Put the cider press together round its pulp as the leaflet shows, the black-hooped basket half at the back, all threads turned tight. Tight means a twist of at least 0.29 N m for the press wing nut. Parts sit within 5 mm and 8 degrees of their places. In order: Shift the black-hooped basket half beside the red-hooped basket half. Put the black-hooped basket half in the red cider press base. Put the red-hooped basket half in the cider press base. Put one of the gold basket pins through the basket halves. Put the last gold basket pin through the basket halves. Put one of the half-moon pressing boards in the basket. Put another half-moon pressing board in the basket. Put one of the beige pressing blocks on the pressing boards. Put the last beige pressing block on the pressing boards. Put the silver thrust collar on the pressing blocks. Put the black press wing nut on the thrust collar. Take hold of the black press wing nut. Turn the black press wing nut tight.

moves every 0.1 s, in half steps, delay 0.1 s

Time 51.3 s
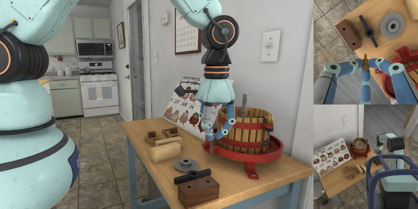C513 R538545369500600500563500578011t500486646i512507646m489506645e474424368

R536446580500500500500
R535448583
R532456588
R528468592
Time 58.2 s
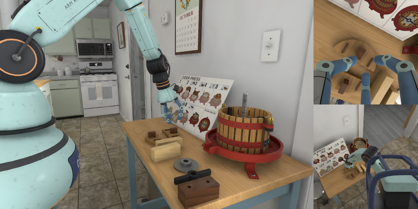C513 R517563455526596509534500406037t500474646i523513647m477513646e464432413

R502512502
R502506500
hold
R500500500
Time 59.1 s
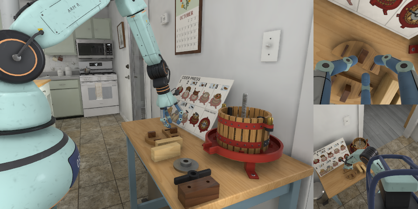C513 R517568456526596509531500405037t500474646i523513647m477513646e466436415

R511538502t500505500i495497500m504498500
R509526502
R502512502t500505500i495497500m504498500
R500504500t500499500i495497500m504498500
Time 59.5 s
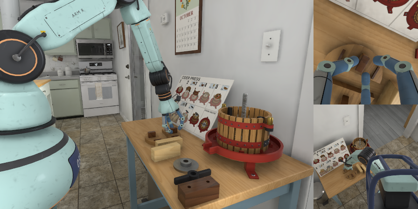C513 R519575457526596508531500405031t500477647i520512647m479512647e470442418

Rt500501500i499499500m501500500
Rt500505498i494497497m505497497
Rt500511496i488493494m511493494
Rt500516493i482489489m518489490
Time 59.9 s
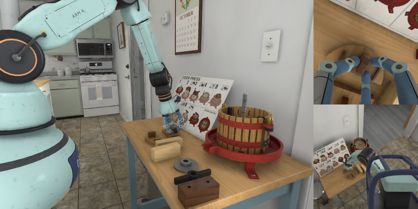C513 R519576457526596509531500405024t500479646i516509646m483510646e470442418

Rt500517492i483489489m517490490
Rt500518492i488489492m512490493
Rt500518491i493489494m506490495
hold
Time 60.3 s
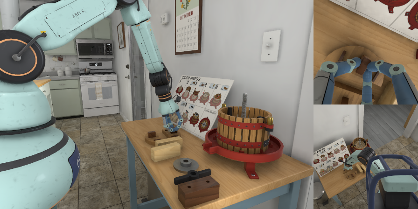C513 R519576457526596509531500405010t500481646i506508642m493508642e470442418

Ri494488494m506489495
hold
Ri495486494m505488495
R500496500
R500492500
R500480500i496486494m504488495
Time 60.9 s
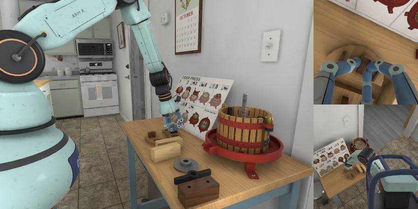C513 R519575457526596509531500405010t500481646i507508643m493507642e470442418

R502468500
R509452496i496486495m503487496
R518436490
R531424484i497486495m502487496
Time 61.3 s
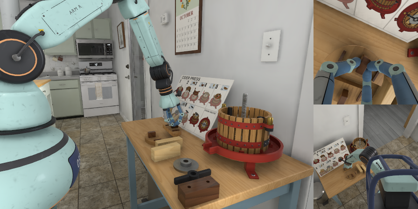C513 R520567456526596509531500405010t500481646i507507643m493507643e468438416

R542418477
R553414471500500500500i498486495
R557414470
R559414470500498500500t500519490i499486495m501488496
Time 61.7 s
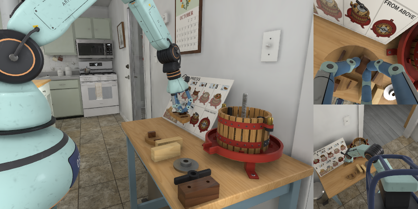C513 R530549451526596509532500405010t500480646i507507643m493506643e465429407

R559416470
R563418467t500520490i500486496m500487496
R566424464
R572432461500498500500
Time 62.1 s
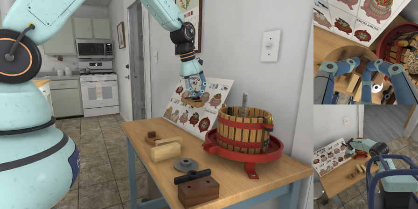C513 R543531444526596509532500405010t500480646i507506643m493506643e465425399

R578442460
R582448459
R587452456
R584458453500498500500
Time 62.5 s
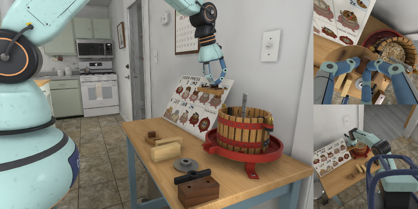C513 R560518435526596509533500406010t500480646i507506643m493506643e470426394

R586460450
R585468444500498498500
R581484443500498498500
R572500443
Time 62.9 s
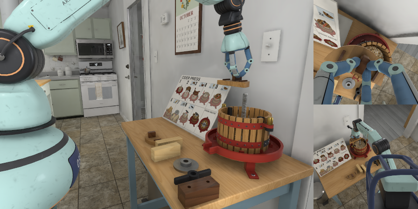C513 R578511423525596510535500406010t500480646i507506643m493506643e480435390

R559516450t500521489m499487497
R538534466500498498500
R520546480
R506552491
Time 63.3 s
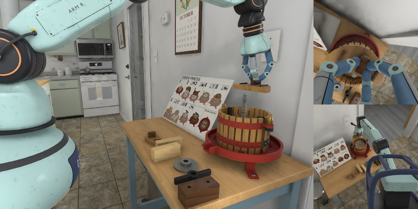C513 R589516414525596510536500407010t500480646i507506643m492506643e489445387

R500548498
R498536500
R500522500
R500510500
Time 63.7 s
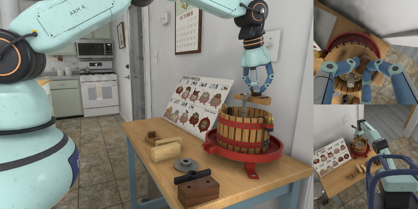C513 R590525413526596510536500407010t500480646i507506643m492506643e491448386

hold
hold
R496502499502500502500
R491508498
R491516498502498502500
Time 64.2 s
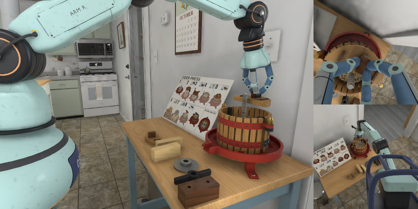C513 R589526413525596510536500407010t500480646i507506643m492506643e491448386

R491524498
R493534497500498502500
R498538498
R500542500
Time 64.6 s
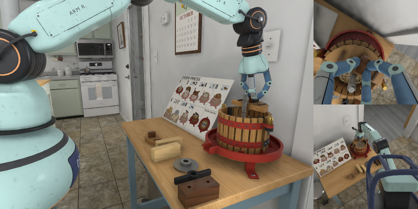C513 R588531413524596511537502407010t500480646i507506643m492506643e491448386

R500542500
R498540500
R500532500
R500522500
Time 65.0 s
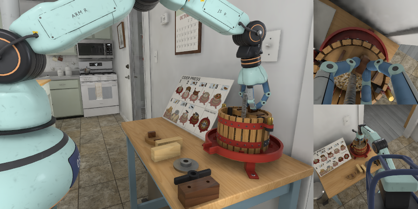C513 R588540413524596511537502407010t500480646i507506643m492506643e493451386

R500516500
hold
hold
Rt500516492i498494498m502494498
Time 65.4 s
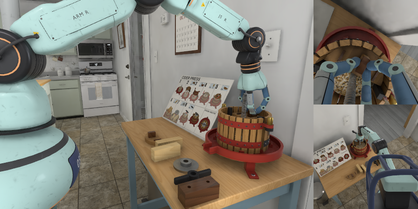C513 R588544413524596511537502407010t500480646i507506643m492506643e494453387

Rt500506497i500497499m500497499
Rt500499500i501500500m499500500
Rt500496500i503501500m497501500
Rt500496500i504502500m496502500
Ri504501500
Rt500499500
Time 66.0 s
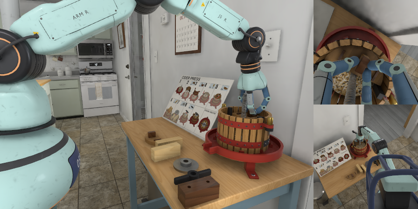C513 R588544413524596511537502407016t500476646i509508643m491508643e494453386

Rt500501500i506502502m494502502
Ri507503503m493502503
Ri508503503m493502503
Rm495502502
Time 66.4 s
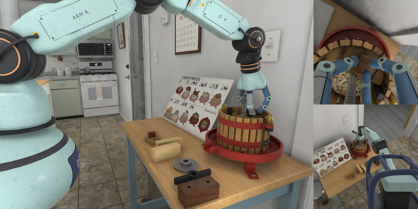C513 R588544413524596511537502407024t500476646i515510645m485510644e494453387

hold
hold
R500492500i501500500m498501500
R500480500
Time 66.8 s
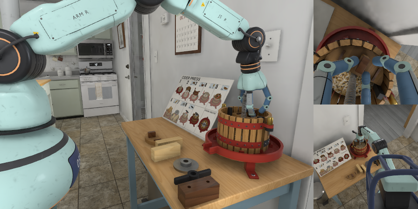C513 R588543413524596511537502407030t500476646i520512646m480512646e494453387

R500464500m499500500
R500450500
R500436500
R500428500
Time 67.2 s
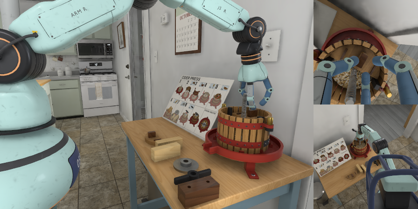C513 R588535413524596512537502407031t500476646i520512646m479512646e492450386

R496430501498502498500
R491434504t500497500i503502500m498501500
R471452510499502494500
R453474518500502490500
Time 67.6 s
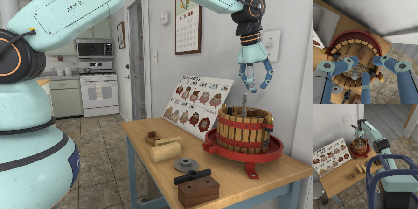C513 R586520413526596510536500407034t500475646i521512646m478512646e488444386

R429494524503502485500
R412512528507502482500
R402520532509500482500
R400522532509500484500
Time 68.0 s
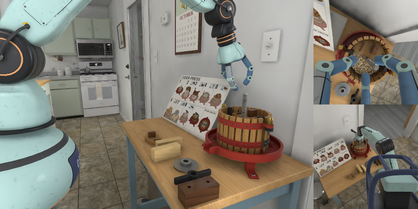C513 R570520419538592513535499406037t500473646i523513646m477513646e474427386

R400526532511500486500
R400528532512500489500
R402530532506498499500
R408534530502498510500
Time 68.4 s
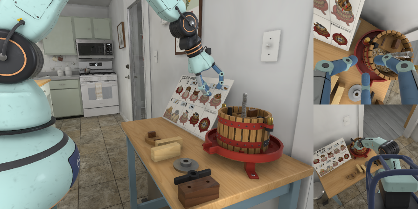C513 R549525426547586520535503406037t500473646i523513646m477513646e460416386

R412542532499498516500
R414550531498498519500
R416554531498498519500
R418556528496498519500
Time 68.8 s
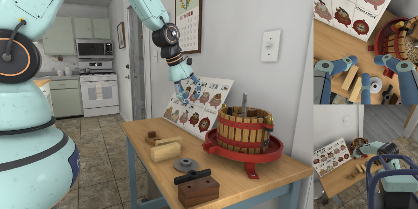C513 R530535433537591520536506407037t500473646i523513646m477513646e455415389

R416560529492500522500
R418558530491500524500
R421556532489502525500
R420558530487502525500
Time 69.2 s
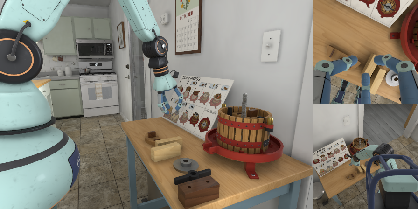C513 R511548439522596515535506407037t500473646i523513646m477513646e456418396

R426560529484502524500
R436558525485500519500
R453554518490500512500
R472546512493500507500
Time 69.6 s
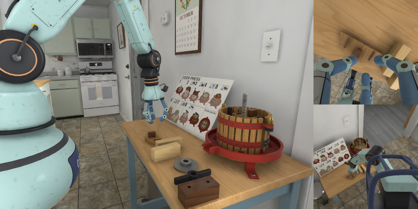C513 R496560445507600504533501406037t500473646i523513646m477513646e459424407

R487532505
R496520503
R500510500
hold
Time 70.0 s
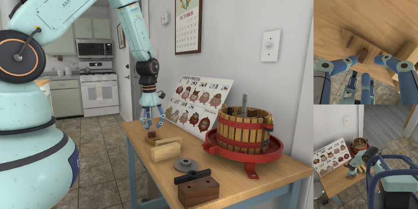C513 R493567446505600502533500406037t500473646i523513646m477513646e461429412

hold
R502510500
R504522501
R504534501
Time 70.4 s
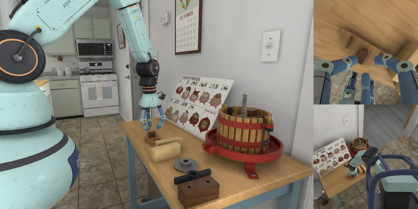C513 R494568446505600502533500406037t500473646i523513646m477513646e461430413

R502540502t500505500i496498500m504498500
R502534500
R500518500i496498500
R500508500t500502500i496498500m504498500
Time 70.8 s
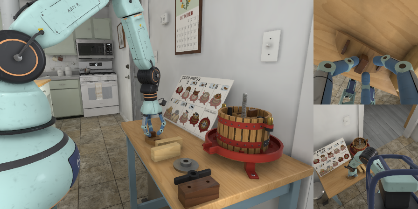C513 R494576446505600502533500406030t500477647i520512646m480511646e465435416

Rt500499500i496498500m504498500
Rt500502499i498499499m502499499
Rt500508498i493496497m507496497
Rt500513495i487492493m513493493
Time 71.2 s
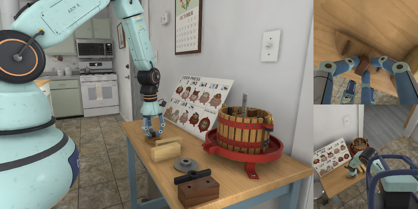C513 R494576446505600502533500406024t500478646i517510646m484510646e465436416

Rt500517493i481489489m519489489
Rt500516492m515489490
Rt500517492i490489493m510489493
Rt500518492i494489495m507489495
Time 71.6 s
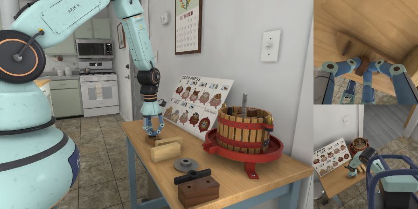C513 R494576446505600502533500406010t500482646i506508642m493508642e465436416

Ri494488495m506488495
hold
hold
R500496500t500517491i495487493m506487493
R500490500
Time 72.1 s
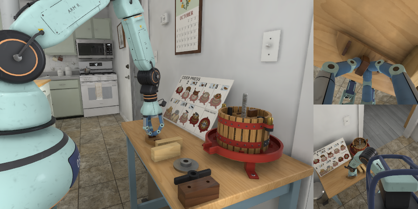C513 R494576446505600502533500406010t500482646i507508643m493508643e465436416

R500478500i496487494m505487494
R502466498
R507448493i496487495m503487495
R516432487
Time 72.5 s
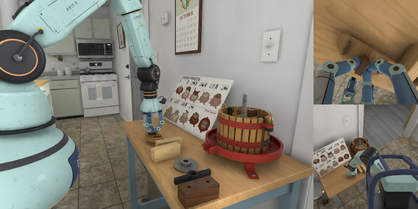C513 R495572446505600502533500406010t500481646i507507642m493507643e464433414

R528420476t500519490i497487495
R539416468
R544410463i498487496m502487496
R545410460500498500500
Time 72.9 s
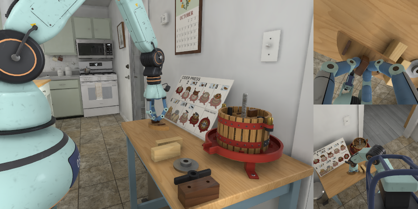C513 R500555441505600502533500406010t500481646i507507643m493507643e459423404

R549412460i499487496m501486496
R551416459
R561430457
R571448455498498500500t500520489i500486496m500486496
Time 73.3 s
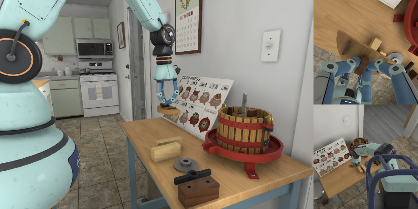C513 R510536432505600503534501406010t500480646i507507643m493507643e454415393

R584466451
R592482449
R598488448500500500500
R598492450
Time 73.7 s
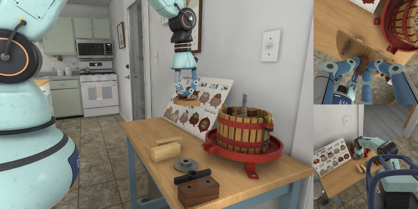C513 R528528421505600502535500406010t500480646i507506643m493506643e460417389

R600492450
R595494453500498498500
R588498460
R579504468
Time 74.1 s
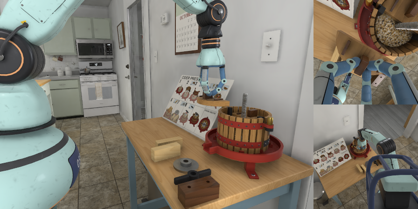C513 R549526410504600502536501407010t500480646i507506643m493506643e472425385

R569506476
R554506485
R537506491t500521488i501487496m500487496
R522504496
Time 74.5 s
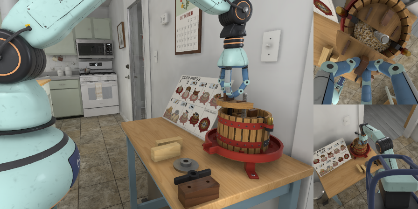C513 R564527405504600502536500407010t500480646i507506643m493506643e482435384

R510500498
hold
hold
hold
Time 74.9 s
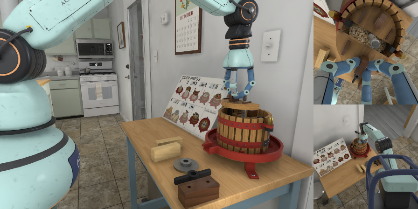C513 R567527404505600502536500407010t500480646i508506643m493506643e484437384

R505504503502500500500
R507512507502500502500
R507524507502500502500
R505534505
R502540502502500500500
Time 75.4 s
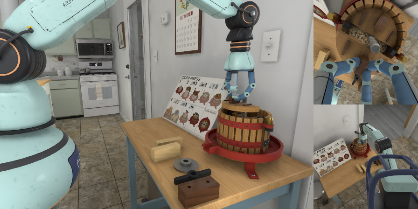C513 R568530405504600503536502407010t500480646i508506643m493506643e486439384

R500546500
R500546500
R500542500
R500530500
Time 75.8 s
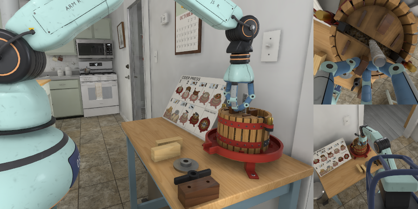C513 R569540405504600504536502407010t500480646i508506643m493506643e488443385

R500518500
R500508500
hold
hold
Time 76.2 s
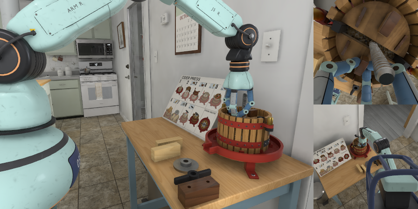C513 R569544405504600504536502407011t500480646i508507643m493507643e489445385

Rt500511495i499496499m501496499
Rt500500501i499500500m501500500
Rt500498500i502501500m498501500
R500498500
R502498500
R504498501
hold
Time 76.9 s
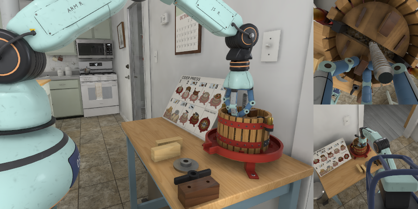C513 R569544405504600504536502407015t500477646i509508643m491508643e489445385

R502498500
hold
hold
R500492500
R500482500t500501499
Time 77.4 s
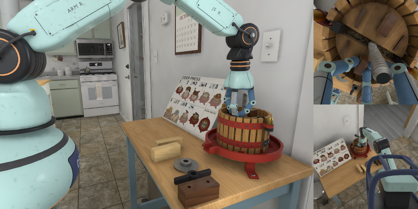C513 R569544405504600504536502407015t500477646i509508643m491508643e489445385

R500464500
R498452500
R494444501498500498500t500501501i505502502m495502502
R488444500497500495500t500495501i512506503m487506503
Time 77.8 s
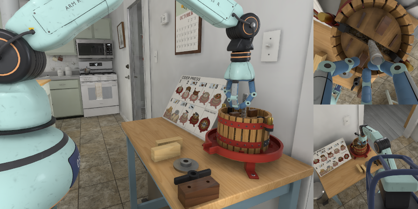C513 R569535405505600504536502407015t500478645i510508643m491507643e488442385

R469464500499500486500t500488501i518509503m482509503
R449488498501498475500m485508502
R424512497503498465500i510505501m490505501
R407530496508498460500
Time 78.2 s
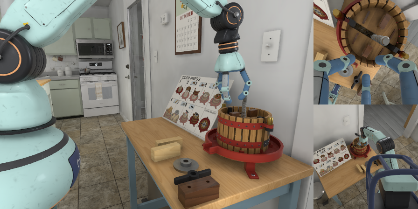C513 R561529405519598504536497407046t500468647i526516646m474516646e477430384

R399542495512496459500
R395546494515496460500
R395548494512496469500
R399548495509496482500
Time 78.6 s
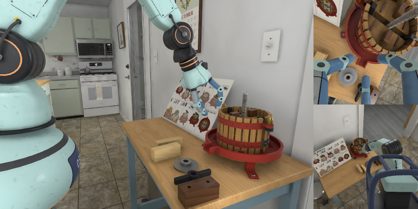C513 R541538405547587513537494407051t500466647i529517646m471517646e461416381

R404550497502494500500
R406552498498494513500
R409552496496496519500
R411550495496496521500
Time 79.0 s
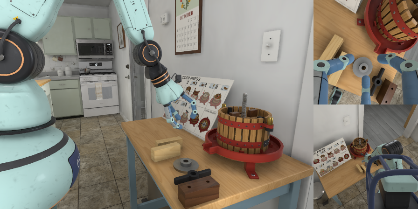C513 R520549404546588516541496409051t500466647i529517646m471517646e458414382

R416552498496496521500
R431550499496498519500
R453548501497498515500
R472542503498498511500
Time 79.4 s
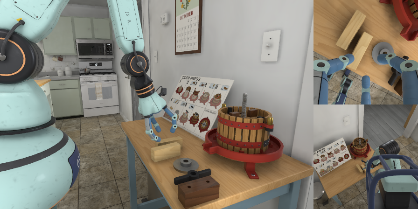C513 R503560403532593514543499410051t500466647i529517646m471517646e461417385

R490530502
R500518502
R502510502
hold
